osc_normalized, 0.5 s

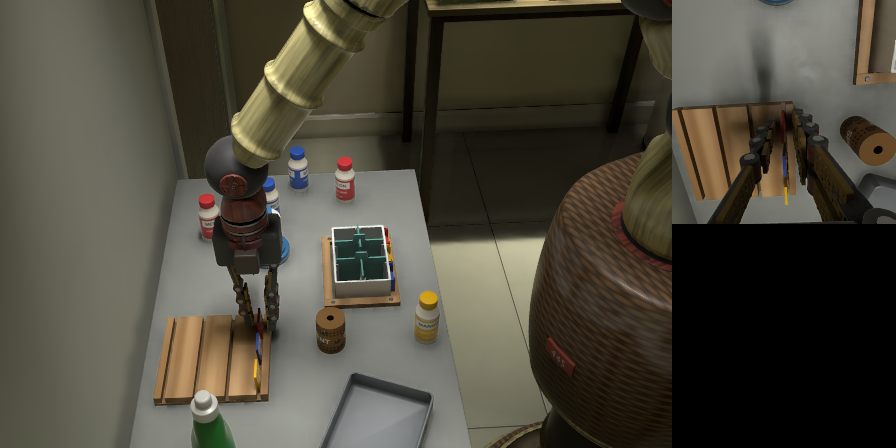R 574 -260 49, -2 1 -100, -91 42 2, 22. Base. Camera 797 497 914, -32 -68 -66, -90 44 -2

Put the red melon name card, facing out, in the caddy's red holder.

[0.000, -0.001, -0.005, 0.003, 0.004, 0.000, 1.00, 0.000, 0.000, 0.000]
